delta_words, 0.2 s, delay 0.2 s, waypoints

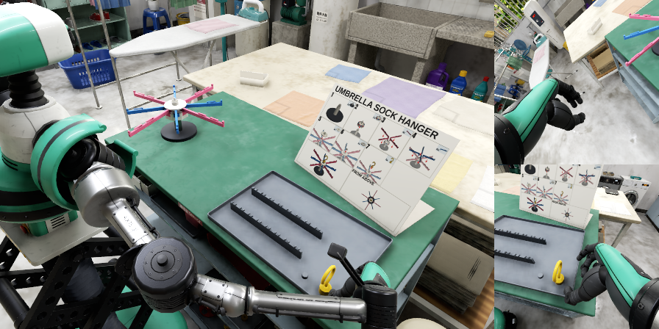R 210 646 425, -31 86 40, 78 -1 63, 44, tips 18 9 119, 17 90 122, 5 46 98, -10 40 66, -21 39 59. L -699 446 1312, 0 100 1, -63 1 -77, 18, tips 15 -30 125, 24 -63 125, 6 -63 125, -10 -40 66, -21 -39 60. Base. Camera 1578, 0 61 80, 100 0 0

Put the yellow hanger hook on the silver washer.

R right 0 open 52t497478504i507516502m501559527r500500500l500500500 L right 0 tipaway 0 close 1t499500500m500500500r500500500l500499499 B500500500
